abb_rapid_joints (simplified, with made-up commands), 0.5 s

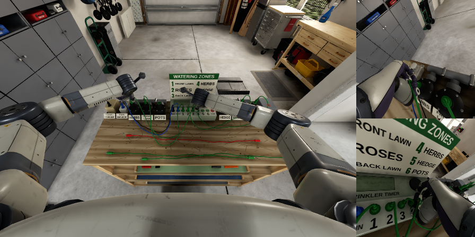R joints 63 28 -81 89 28 -85 101, 623 -133 956, 7 9 -99, 82 -58 1, 0, tips 19 37 104, 21 56 106, 6 45 63, -10 42 56, -22 42 51. L joints 72 42 -85 87 39 -83 104, 648 284 1003, 10 -6 -99, -62 -79 -1, 0, tips 17 -41 102, 20 -52 103, 6 -45 64, -10 -42 56, -22 -42 51. Torso joints 815. Base. Head 0 53. Camera 115 -3 1519, 61 0 -79, 0 -100 0
T_ROB_R: MoveAbsJ [62.8,28.0,-80.9,89.0,28.5,-84.6,100.7], v10, fine, tool0;
T_ROB_R: g_MoveTo 0.0;
T_ROB_R: Set_thumb [18.7,36.9,104.0];
T_ROB_R: Set_index [21.2,55.6,106.0];
T_ROB_R: Set_middle [6.5,44.8,63.1];
T_ROB_R: Set_ring [-10.1,42.4,56.1];
T_ROB_R: Set_little [-21.8,41.8,51.1];
T_ROB_L: MoveAbsJ [72.1,42.2,-84.8,87.5,38.8,-83.2,104.4], v10, fine, tool0;
T_ROB_L: g_MoveTo 0.0;
T_ROB_L: Set_thumb [16.9,-40.9,102.0];
T_ROB_L: Set_index [19.7,-52.1,103.2];
T_ROB_L: Set_middle [6.3,-45.0,63.5];
T_ROB_L: Set_ring [-10.0,-41.7,56.1];
T_ROB_L: Set_little [-21.9,-41.7,51.0];
Set_torso [814.8];
Set_base [0.0,0.0,0.0];
Set_head [-0.1,53.0];

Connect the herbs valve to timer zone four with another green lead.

T_ROB_R: MoveAbsJ [62.2,27.1,-81.4,86.8,28.7,-83.5,100.2], v20, fine, tool0;
T_ROB_R: Set_thumb [19.7,49.9,98.9];
T_ROB_R: Set_index [21.2,42.6,100.0];
T_ROB_R: Set_middle [6.5,44.8,63.8];
T_ROB_R: Set_ring [-10.6,41.9,56.2];
T_ROB_R: Set_little [-21.2,41.1,51.6];
T_ROB_L: MoveAbsJ [71.4,41.8,-85.1,85.9,39.1,-82.6,103.8], v20, fine, tool0;
T_ROB_L: g_MoveTo 0.5;
T_ROB_L: Set_thumb [18.4,-46.3,101.8];
T_ROB_L: Set_index [20.8,-48.1,103.9];
T_ROB_L: Set_middle [6.2,-44.9,63.6];
T_ROB_L: Set_ring [-10.6,-42.7,55.6];
T_ROB_L: Set_little [-21.4,-41.0,51.3];
Set_torso [812.9];
